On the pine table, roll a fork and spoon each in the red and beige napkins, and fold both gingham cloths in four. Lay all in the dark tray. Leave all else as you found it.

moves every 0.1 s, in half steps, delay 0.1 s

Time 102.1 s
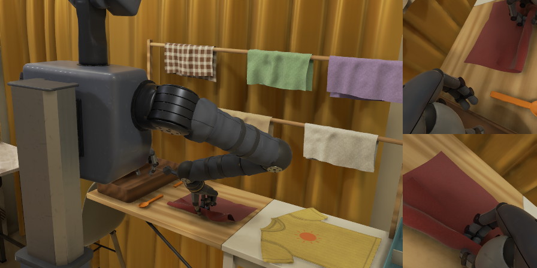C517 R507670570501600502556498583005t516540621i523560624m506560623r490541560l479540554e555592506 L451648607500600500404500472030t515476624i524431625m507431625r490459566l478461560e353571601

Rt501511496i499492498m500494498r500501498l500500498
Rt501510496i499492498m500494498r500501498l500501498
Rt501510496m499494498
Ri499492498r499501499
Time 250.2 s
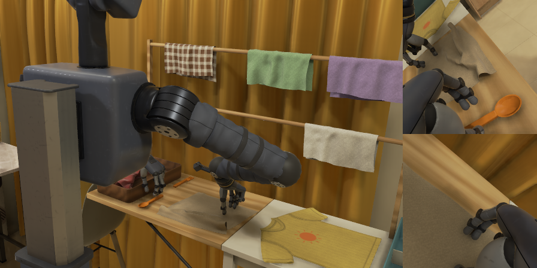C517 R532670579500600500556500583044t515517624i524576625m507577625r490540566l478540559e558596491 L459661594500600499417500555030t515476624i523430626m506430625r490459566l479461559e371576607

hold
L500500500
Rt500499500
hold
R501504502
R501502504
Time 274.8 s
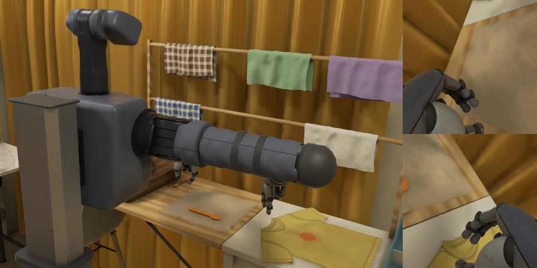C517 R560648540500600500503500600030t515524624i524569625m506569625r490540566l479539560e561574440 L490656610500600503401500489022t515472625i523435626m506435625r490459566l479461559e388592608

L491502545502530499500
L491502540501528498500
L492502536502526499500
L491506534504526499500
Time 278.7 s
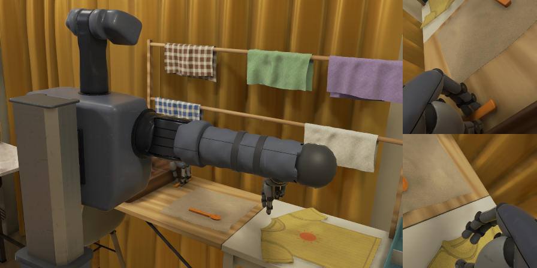C517 R560648540500600500503500600030t515524624i524569625m506569625r490540566l479539560e561574440 L485669637504600505417500555012t515467625i524441627m506441626r490459566l479461559e405601603

Lt501487497i499507499m500503498r500500497l500499498
Lt501485496i499507498m500504497l501500497
Lt501487496r500500497l501499497
Li499508497r500500497l501499497
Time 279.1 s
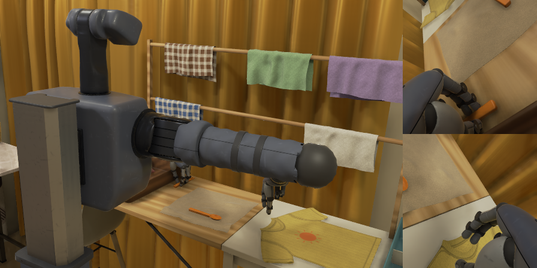C517 R560648540500600500503500600030t515524624i524569625m506569625r490540566l479539560e561574440 L484669637504600505417500555010t515466625i524441626m507441626r490459564l478461558e405601603

Lm499506497
Lr500500497l500500498
Lr500499497l500500498
hold
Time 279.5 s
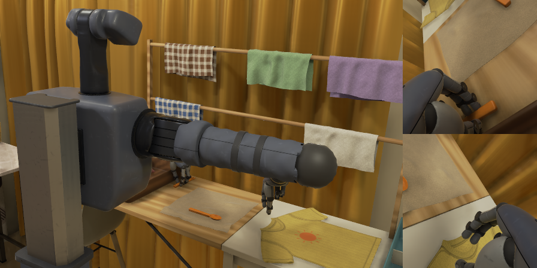C517 R560648540500600500503500600030t515524624i524569625m506569625r490540566l479539560e561574440 L484670637504600505417500555010t514466625i524441626m506441625r490459560l479460554e405601603

Lt502488497r500499497l500499498
hold
L498502499
L498498499t503487496r500499499l500499499
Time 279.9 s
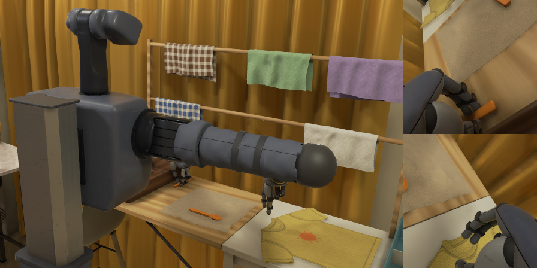C517 R560648540500600500503500600030t515524624i524569625m506569625r490540566l479539560e561574440 L484670637504600505417500555010t514466625i524442626m506441625r490458557l478459552e405601603

L499492498
L501486498
L503480497
L501478498
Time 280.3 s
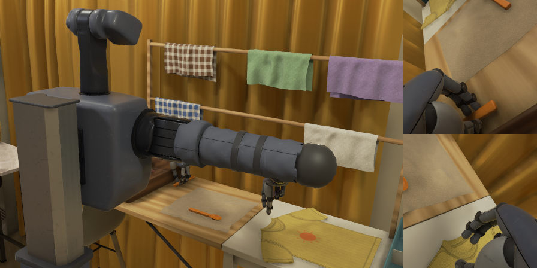C517 R560648540500600500503500600030t515524624i524569625m506569625r490540566l479539560e561574440 L484668636504600505417500555010t515466625i524442626m506441625r490458557l478458551e404601604

L501478496
L503480495
L503482497
L501488498
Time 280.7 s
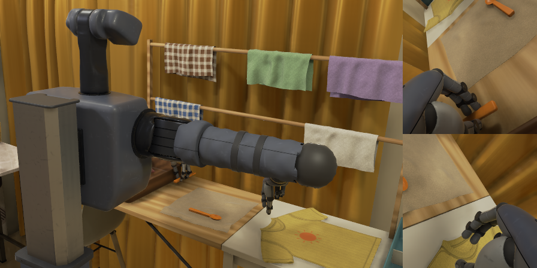C517 R560648540500600500503500600030t515524624i524569625m506569625r490540566l479539560e561574440 L485663635504600505417500555010t515466625i524442626m506441625r490458557l478458551e402599605

L499494498
L500496500
hold
L500500500
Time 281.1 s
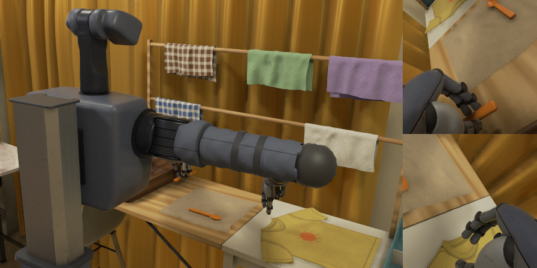C517 R560648540500600500503500600030t515524624i524569625m506569625r490540566l479539560e561574440 L485662635504600505417500555010t515466625i524442626m506441625r490458557l478458551e402598605

hold
L499500498
L501498496500498500500
L502498491500492500500
L504496484500488500500
L505494475500486500500
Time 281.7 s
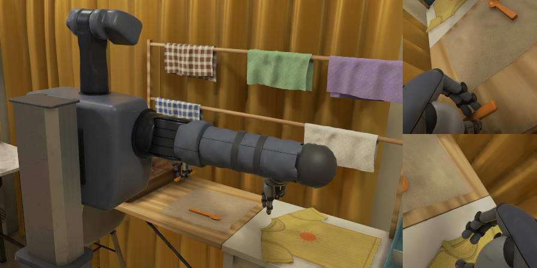C517 R560648540500600500503500600030t515524624i524569625m506569625r490540566l479539560e561574440 L485661634504600505415500553010t515466625i524442626m506441625r490458557l478458551e400598606

L506494471500482500500
L507492469500478500500e469484507
L508490464500474500500
L509490460500474500500
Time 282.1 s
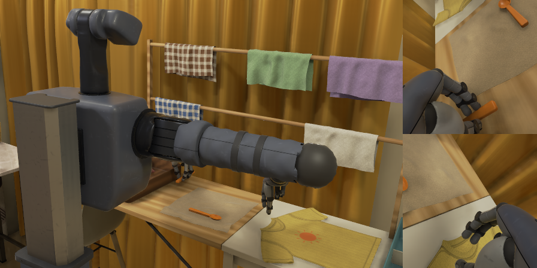C517 R560648540500600500503500600030t515524624i524569625m506569625r490540566l479539560e561574440 L487660628502600506409500541010t515466625i524442626m506441625r490458557l478458551e394596607

L508492458500472500500
L511492459500470500500
L512492457500470500500
L512492457500470500500
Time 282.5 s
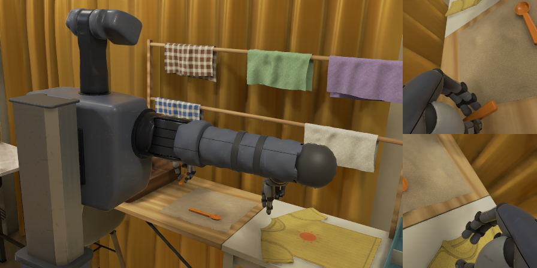C517 R560648540500600500503500600030t515524624i524569625m506569625r490540566l479539560e561574440 L489658619501600507402500520010t515466625i524442626m506441625r490458557l478458551e390592608

L510494457500472500500
L511496459499472498500
L513496461498472499500e513496500
L514498464498474501500
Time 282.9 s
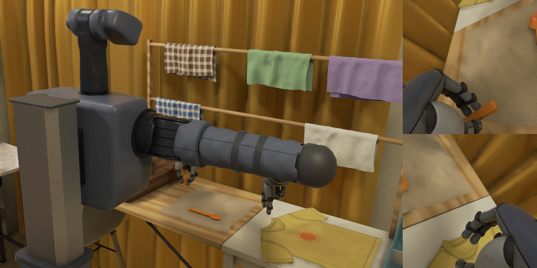C517 R560648540500600500503500600030t515524624i524569625m506569625r490540566l479539560e561574440 L491657610500600507400500499010t515466625i524442626m506441625r490458557l478458551e390589609

L513500467501474502500
L514502464500474500500
L516502462500472500500
L519502459500472500500
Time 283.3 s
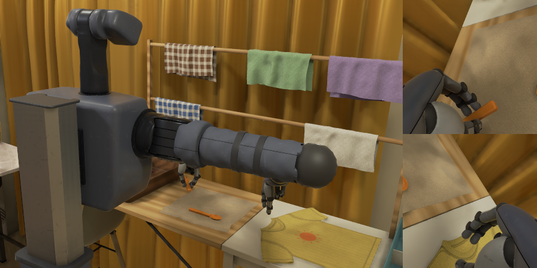C517 R560648540500600500503500600030t515524624i524569625m506569625r490540566l479539560e561574440 L494657602498600506402500479010t515466625i524442626m506441625r490458557l478458551e394591608

L519504459500470500500
L521506458500468500500
L521506458500468500500
L520504456500470500500e553518482
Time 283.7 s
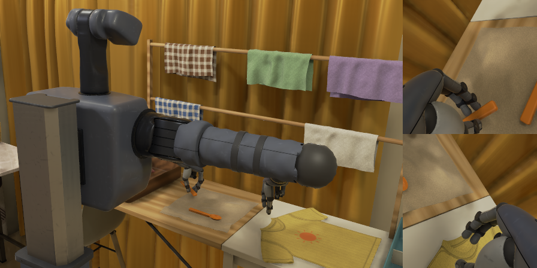C517 R560648540500600500503500600030t515524624i524569625m506569625r490540566l479539560e561574440 L499658593497600506410500457010t515466625i524442626m506441625r490458557l478458551e402597606

L520506456501470502500
L521506460502470501500
L519506461500472500500
L518506463500474500500
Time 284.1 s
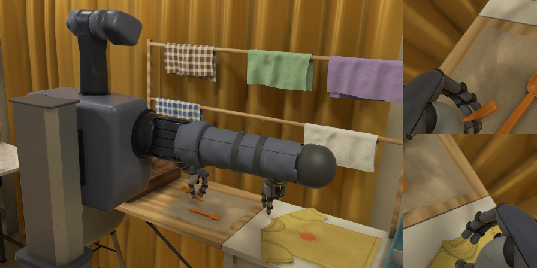C517 R560648540500600500503500600030t515524624i524569625m506569625r490540566l479539560e561574440 L503659583496600505423500437010t515466625i524442626m506441625r490458557l478458551e413602601

L519506465500474500500
L517506468500476500500
L515504473501480502500
L511504476501484502500
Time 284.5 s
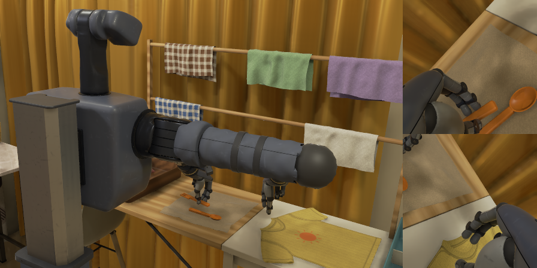C517 R560648540500600500503500600030t515524624i524569625m506569625r490540566l479539560e561574440 L507660575495600504437500423010t515466625i524442626m506441625r490458557l478458551e423606595

L511504480500486500500
L508502485502488499500t504487496m500505498r500499499e516518478
L505500490500492500500e507522481
L501502496500496500500e501516489
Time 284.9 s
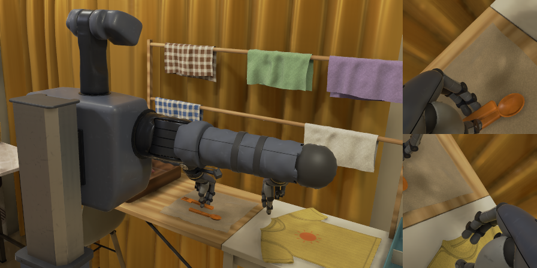C517 R560648540500600500503500600030t515524624i524569625m506569625r490540566l479539560e561574440 L510661571494600504446500416010t515466625i524442626m506441625r490457556l478458551e429609589

hold
hold
hold
L500502500
L500506500
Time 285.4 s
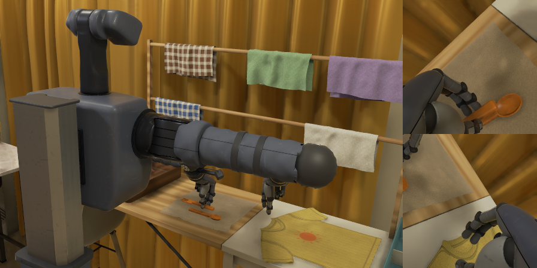C517 R560648540500600500503500600030t515524624i524569625m506569625r490540566l479539560e561574440 L510661570494600504447500415010t516466625i524441626m506441625r490457556l478458551e429611588

L499510498499500498500
L499512498
L498514501
L500514500498500499500
